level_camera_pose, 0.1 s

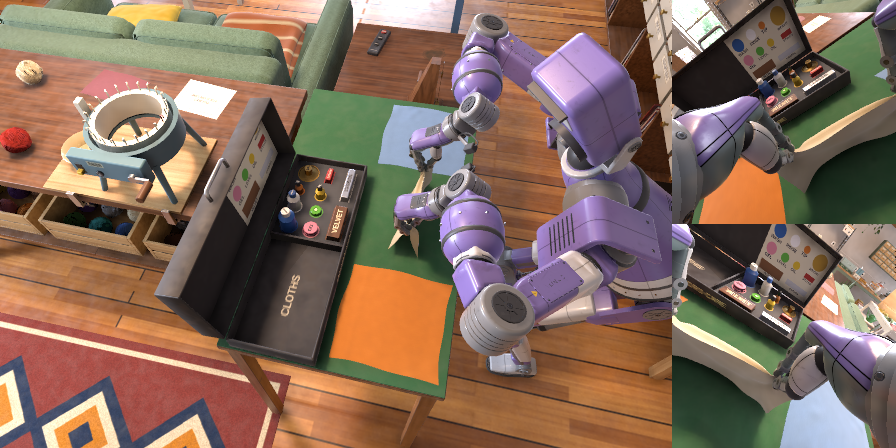R 180 981 805, -2 100 -4, -97 -1 26, 0, tips 16 32 124, 21 45 124, 4 42 123, -12 47 122. L 135 980 632, 0 100 5, 97 1 -25, 0, tips 15 -37 123, 22 -47 125, 3 -45 124, -12 -47 122. Base. Camera 1096, -4 84 54, 100 4 0
R545745451498600496403499526000t500500500i500500500m500500500r500500500 L534745408500600505597501475000t500500500i500500500m500500500r500500500 B500500500

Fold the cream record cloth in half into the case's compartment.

R545741451t504534484i497482489m501494497 L534741408500600505597501475000t504468484i496520490m501506496
